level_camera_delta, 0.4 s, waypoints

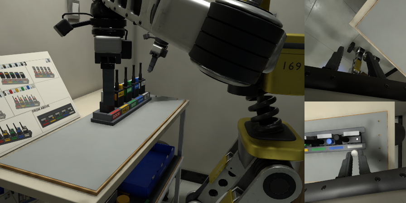R 0 199 1252, -33 94 7, 22 0 97, 15. L -85 141 516, 0 100 0, -14 0 99, 54. Base. Camera 1180, 1 28 96, 100 -4 0

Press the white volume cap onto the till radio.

R470515519501500500486 L500500499500500500500 B500500500
